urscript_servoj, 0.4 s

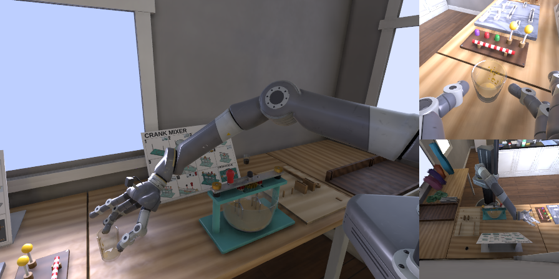R joints -50 74 27 61 24 56 -37, 191 765 862, -64 50 -59, 61 79 0, 69, tips 0 -48 176, 30 107 170, 0 45 178, -30 107 170. Torso joints 782. Base. Camera -318 446 1342, 94 8 -32, 9 -100 1
servoj([-0.8733, 1.2943, 0.4737, 1.0628, 0.4145, 0.9857, -0.6484])
rq_move(139)
set_thumb([0.000, -0.048, 0.176])
set_index([0.030, 0.107, 0.170])
set_middle([0.000, 0.045, 0.178])
set_ring([-0.030, 0.107, 0.170])
set_torso([0.782])
set_base([0.000, 0.000, 0.0000])

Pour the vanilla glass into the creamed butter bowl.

servoj([-0.7920, 1.1907, 0.4719, 1.1504, 0.3856, 1.0494, -0.6653])
rq_move(130)
set_thumb([0.000, -0.050, 0.176])
set_index([0.030, 0.124, 0.157])
set_middle([0.000, 0.048, 0.178])
set_ring([-0.030, 0.124, 0.157])
